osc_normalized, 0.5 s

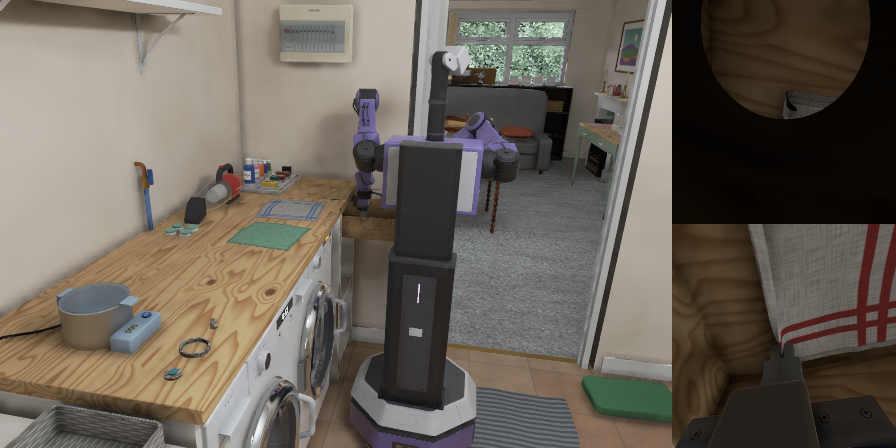R 338 68 770, 0 0 -100, 100 5 0, 3. L 329 303 772, 0 0 -100, 100 4 0, 2. Base. Camera -1744 -109 1509, 91 24 -33, 26 -97 1

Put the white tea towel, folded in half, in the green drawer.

[-0.044, 0.000, -0.026, 0.000, 0.000, 0.000, 0.93, -0.043, 0.000, -0.026, 0.000, 0.000, 0.000, 0.93, 0.000, 0.000, 0.000]
